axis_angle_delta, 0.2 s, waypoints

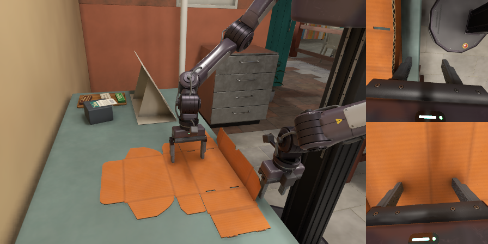R 472 -54 795, 0 8 -100, 100 1 0, 104. L 272 184 801, 0 -16 -99, -100 1 0, 62. Base. Camera 694 659 1314, -24 -86 -45, -97 25 4

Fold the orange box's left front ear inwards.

right position: -0.1 -0.1 -1.0; rotation: 0.38 -0.92 -0.11 1.0; gripper: 10.4
left position: 2.5 -0.2 0.0; rotation: 0.70 0.35 0.62 0.1; gripper: 6.2
base: 0.0 0.0 0.0
